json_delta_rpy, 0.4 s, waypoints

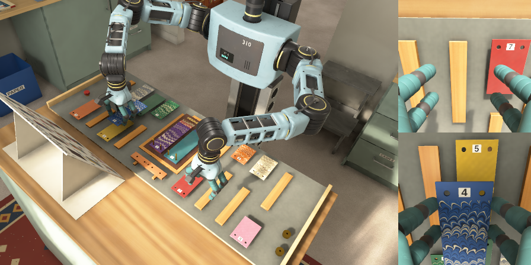R 540 -198 83, 1 -1 -100, 0 -100 1, 53, tips 19 -35 131, 19 35 131, -19 34 131, -19 -35 131. L 578 217 83, 0 0 -100, 1 -100 0, 63, tips 19 40 131, 19 -39 131, -19 -39 131, -19 39 131. Base. Camera 1044 506 862, -57 -40 -71, -63 78 6

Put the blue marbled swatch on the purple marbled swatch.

{"right": {"position": {"x": -49.0, "y": 133.6, "z": -1.5}, "rotation": {"roll": 0.3, "pitch": 0.3, "yaw": 0.0}, "grip": 0.35, "thumb": {"thumb_x": 0.0, "thumb_y": 7.8, "thumb_z": -0.8}, "index": {"index_x": 0.0, "index_y": -12.9, "index_z": -2.0}, "middle": {"middle_x": 0.0, "middle_y": -13.5, "middle_z": -2.1}, "ring": {"ring_x": 0.0, "ring_y": 12.5, "ring_z": -2.0}}, "left": {"position": {"x": -0.1, "y": 0.3, "z": 0.1}, "grip": 0.57, "thumb": {"thumb_x": 0.0, "thumb_y": 0.2, "thumb_z": 0.0}, "index": {"index_x": 0.0, "index_y": -0.4, "index_z": 0.0}, "middle": {"middle_x": 0.0, "middle_y": -0.3, "middle_z": 0.0}, "ring": {"ring_x": 0.0, "ring_y": 0.4, "ring_z": 0.0}}, "base": {"forward": -0.1, "left": 0.0, "turn_left": 0.0}}
